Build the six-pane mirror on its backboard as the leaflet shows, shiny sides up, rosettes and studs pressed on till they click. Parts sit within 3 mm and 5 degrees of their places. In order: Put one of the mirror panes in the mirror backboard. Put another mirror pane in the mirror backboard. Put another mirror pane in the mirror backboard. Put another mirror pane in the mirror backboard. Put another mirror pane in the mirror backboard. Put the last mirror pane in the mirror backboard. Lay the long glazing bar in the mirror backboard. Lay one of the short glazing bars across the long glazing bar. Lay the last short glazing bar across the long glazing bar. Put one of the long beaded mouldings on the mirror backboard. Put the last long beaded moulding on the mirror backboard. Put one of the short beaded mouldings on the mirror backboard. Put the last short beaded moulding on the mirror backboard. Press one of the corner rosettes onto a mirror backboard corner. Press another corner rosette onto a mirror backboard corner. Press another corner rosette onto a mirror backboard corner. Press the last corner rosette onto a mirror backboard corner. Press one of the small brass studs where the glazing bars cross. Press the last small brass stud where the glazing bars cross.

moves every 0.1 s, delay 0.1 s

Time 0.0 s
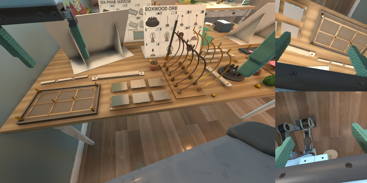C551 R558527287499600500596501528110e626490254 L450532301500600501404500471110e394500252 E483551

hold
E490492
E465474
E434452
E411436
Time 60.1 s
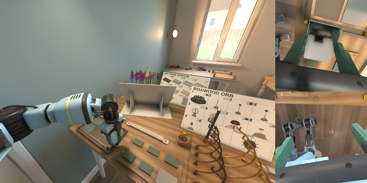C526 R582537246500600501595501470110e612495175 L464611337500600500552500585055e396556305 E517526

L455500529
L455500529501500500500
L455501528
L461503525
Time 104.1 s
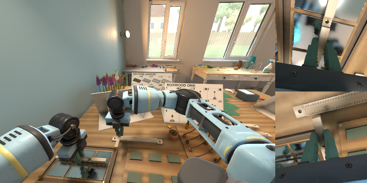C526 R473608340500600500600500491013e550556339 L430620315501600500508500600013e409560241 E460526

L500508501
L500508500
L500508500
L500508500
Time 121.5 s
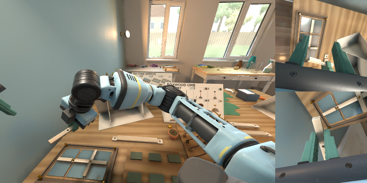C526 R431576318454588511581547464013e525552333 L404547299485592536510466593044e388526212 E460526

R488540504501491484500
R489540505500491484500
R489541505499491484500e470505484
R489540505499491484500
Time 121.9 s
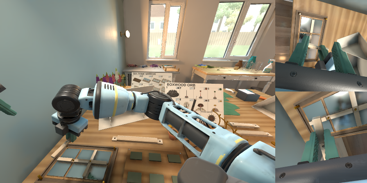C526 R425592319472596506593528475013e515555329 L404547299485592536510466593044e388527212 E460526

R490538505499491484500
R492535503498492487500
R493531503498494490500
R496527502499496494500
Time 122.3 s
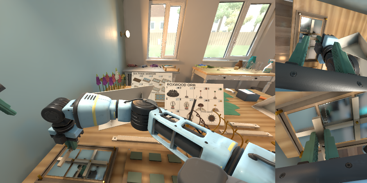C526 R421609321495600501599505488013e501558319 L404547298485592536510466593044e388526212 E460526

R499521501
R500512500
R500504500
hold
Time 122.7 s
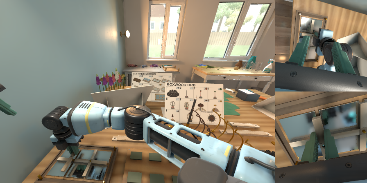C526 R420618321500600500600500492013e497562315 L404547298485592536510466593044e388526212 E460526

hold
R500503500499500500500
R501507500498500500500
R500509500
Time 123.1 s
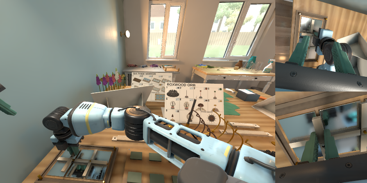C526 R420619322500600499600500492013e497562315 L404547298485592536510466593044e388526212 E460526

R500509500
R500508500
R500508500
R500508500
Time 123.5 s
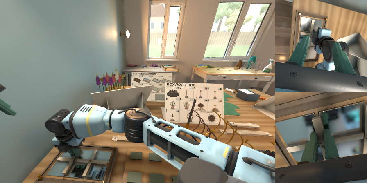C526 R420623321500600498600500492013e497565314 L404547298485592536510466593044e388526212 E460526

R500507500
R500504500
hold
hold
R500503500500501500510
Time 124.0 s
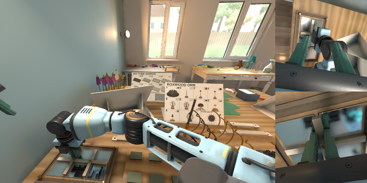C526 R420625321500600498600500492013e497566314 L404547298485592536510466593044e388526212 E460526

R500503500500501500509
hold
R500500501
R501494501
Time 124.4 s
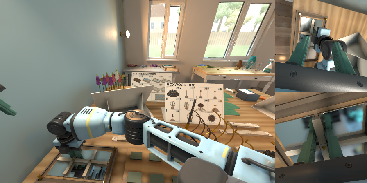C526 R420625321500600497600500491022e497566314 L404547298485592536510466593044e388526212 E460526

R501484501e502489504
R505476500501500501511
R513474500
R523474500501500501521
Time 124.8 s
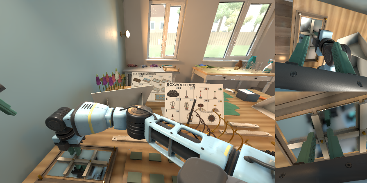C526 R423617322499600499600501491033e501562318 L404547299485592536510466593044e388527212 E460526

R533472501501500501500
R539471501502500501500
R541472500502500501500e539487524
R541472500501500501500
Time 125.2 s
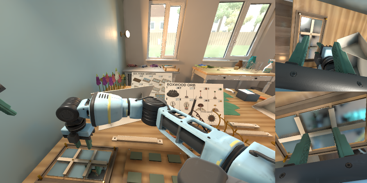C526 R439604322497600502600504491044e517557330 L404547299485592536510466593044e388527212 E460526

R541471501501500501500
R541472500502500501500
R542472500502500501500
R542472500501500501500
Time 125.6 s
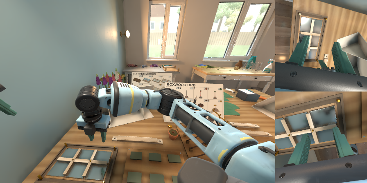C526 R455593322494600505599506491044e530553335 L404547298485592536510466593044e388526212 E460526

R541472501501500501500
R540471501502500501500e536486505
R537473500502500501500e538479503
R532478500501500501500e532477500
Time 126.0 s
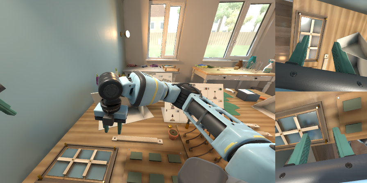C526 R473581322492599508599509491044e546549338 L404547299485592536510466593044e388527212 E460526

R524484500e523486499
R513491500500500500500
R505496501
hold
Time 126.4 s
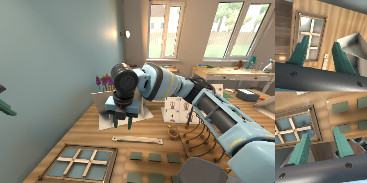C526 R481575322490599509599510492044e557543338 L404547299485592536510466593044e387527212 E460526

hold
hold
B500498499
B499494495
B498488489
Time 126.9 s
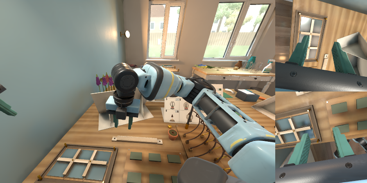C526 R482575322491599509599510491044e558543339 L404547299485592536510465593044e388527213 E460526

B497482483
B496476478
B495472475
B495469472
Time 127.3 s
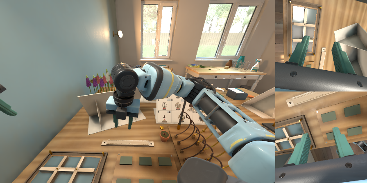C526 R482575322491599509599510491044e555543338 L404547299485592536510466593044e386527210 E460526

B495467469
R500500500 B494466469
B494466470
B494468471
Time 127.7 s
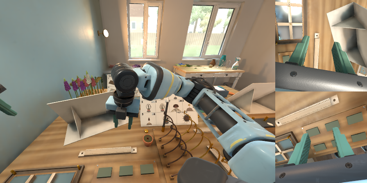C526 R482575322491599509599510491044e554542338 L404547299485592536510466593044e386527210 E460526

B495472473
B496475477
B497480482
B498486487
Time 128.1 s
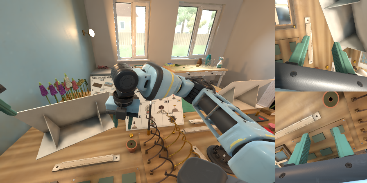C526 R481575322490599508599510491044e557543338 L404547299484592536510466593044e387527212 E460526

B499492492
hold
hold
E501500
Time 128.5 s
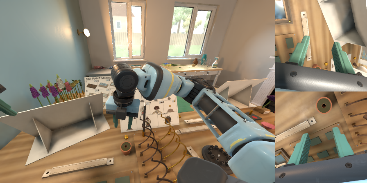C526 R481575322490599509599510491044e558543338 L404547299484592536510466593044e388527212 E460526

E515500
E542500
E572500
E589500
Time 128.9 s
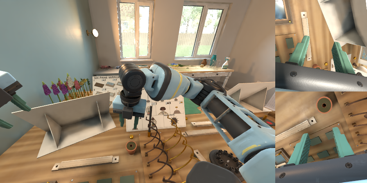C526 R496575323492599510597510477044e573543328 L416547311490592538524466591044e387527228 E468526

E585500
E560500
hold
hold
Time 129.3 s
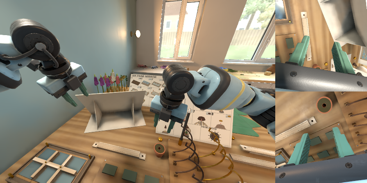C526 R523575319495599512586510451044e599543302 L443547331501592539548466580044e392527259 E484526

hold
hold
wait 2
L506511500497498500500
L513523501494497499500
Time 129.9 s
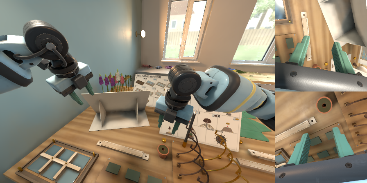C526 R526575319495599512585510449044e601543300 L446547332502592539550466579044e393527262 E486526

L519534502492496499500
L523540502491494499500
L525543502490494499500
L525543502490494499500
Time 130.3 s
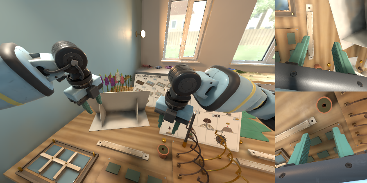C526 R526575319495599512585510448044e601542300 L454561332501596528544474586044e399532267 E486526

L525543502490494499500
L525543501490494499500
L525543501490493499500
L524541502491494500500
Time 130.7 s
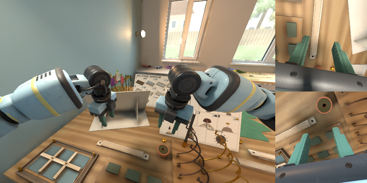C526 R526575319495599512585510448044e601542300 L466583333500599510535490593044e413543275 E486526

L519536501493495500500
L512530501495497500500
L506525500
L502519500
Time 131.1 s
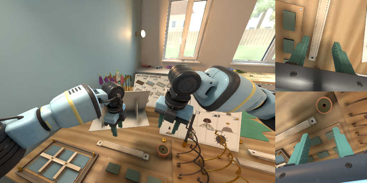C526 R526575319495599512585510448044e601543300 L474598334500600500529500596044e421550278 E486526

L500510500500499500500
hold
hold
hold
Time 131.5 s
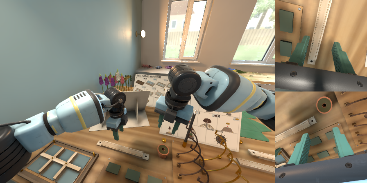C526 R526575319495599512585510449044e601543300 L474602334500600500528500596044e421551278 E486526

L500500500
L501500500
hold
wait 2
L501512500
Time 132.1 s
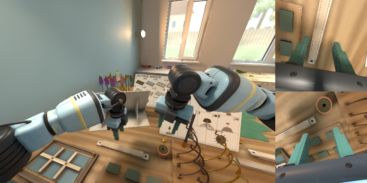C526 R526575319495599512585510449044e601543300 L474602334500600500528500596044e421551278 E486526

L501524499
L501533498
L500536498
L501536498
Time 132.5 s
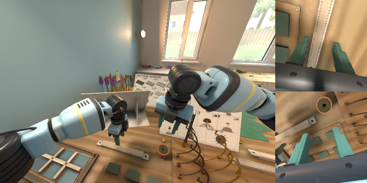C526 R526575319495599512585510448044e601543300 L474613333500600500528500596044e421556278 E486526

L500530498
L500523498
L500517500
L500514500
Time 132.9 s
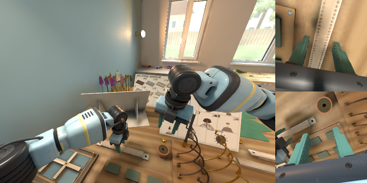C526 R526575319495599512585510449044e601543300 L475626333500600500528500596044e422564277 E486526

L500511500
L500506500
hold
hold
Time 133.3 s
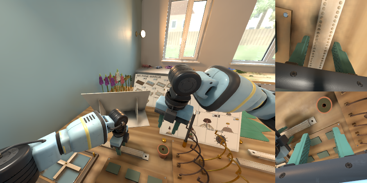C526 R526575319495599512585510449044e601543300 L475629333500600500528500596044e422566277 E486526

L500500500500501500460
L500500500500501500460
L500500500500500500460
hold
hold
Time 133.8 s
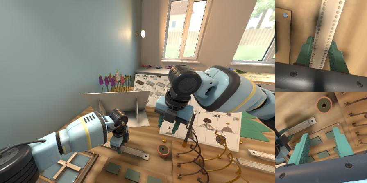C526 R526575319495599512585510449044e601543300 L475629333500600500528500596029e422566277 E486526

hold
R503493503500504501500 L500490500
R507485506499509503500 L498479499
R510479508498514504500 L491473497
R512476510498516505500 L483473493
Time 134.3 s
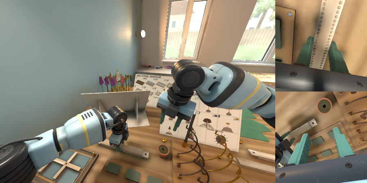C526 R528571320494599511580512441044e602541299 L474623332500600500528500596029e421563277 E486526

R512473511498517505500 L472474489500499500500
R512473510498518505500e509485492 L464476486
R512473510498517505500e508480491 L458483482
R512473511497517505500e507484492 L456490480
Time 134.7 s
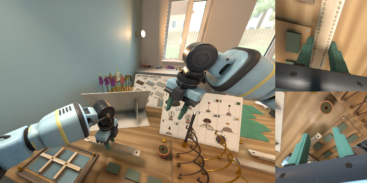C526 R533559325488599510560515421044e606537296 L460612327500600501528499596029e408558273 E486526

R513474511497517505500 L456495479
R513473511497517504500e503487494 L455496479e460495474
R514473511497518504500e504483492 L455497478e462495472
R517474509497518504500e505486492 L455497478e465497470
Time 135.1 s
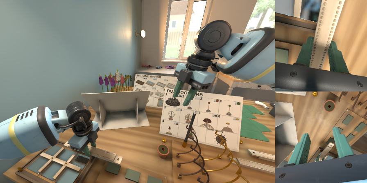C526 R539547330484598509536514408044e608530293 L440610318500600501528499596029e389556263 E486526

R526478507499517503500e510493490 L455496478e468497468
R536484505501516501500e517498486 L456497479e470497467
R545494500504513498500 L456497479
R550504495506508496500 L455496478
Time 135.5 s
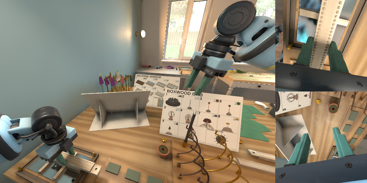C526 R555539332484598514509516402044e616527286 L418608307500600501528499596029e371554245 E486526

R551513491507504494500 L458496479
R549518489508501492500 L462497481
R548520488508499491500 L470498486500500500500
R548520488508499491500 L480499490
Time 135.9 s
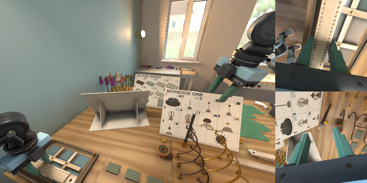C526 R574545328494597525508525404044e626533276 L402607300500600501528499596029e364554234 E486526

R548521488507499492500 L490499495
R548521487507499492500
R547520488508499491500
R547521488507499491500
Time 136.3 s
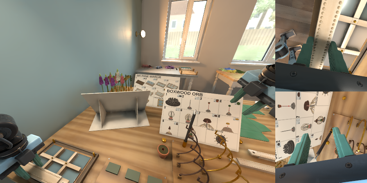C526 R598555322507592538514537408044e640545254 L399607298500600501528499596029e362554229 E486526

R547520490505500492500
R549519494503501492500
R548517502497504492500
R546516510492507493500e501501501
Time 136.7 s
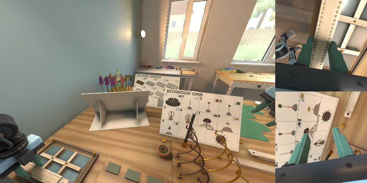C526 R617563319517589542517539410044e644550240 L399607298500600501528499596029e362554229 E486526

R541516513489509496500e498498513
R536516511488510499500e497497517
R530521503489511502500
R526527493490512506500 L500500500
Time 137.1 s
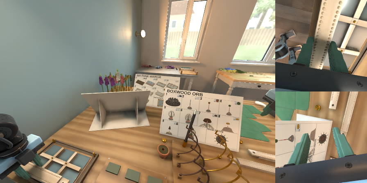C526 R635570323525594524506523403044e643549243 L399607298500600501528499596029e362554229 E486526

R521531484492512510500
R517533478494512512500
R515533476494512512500
R513533476494511512500e502508481 Le500499500
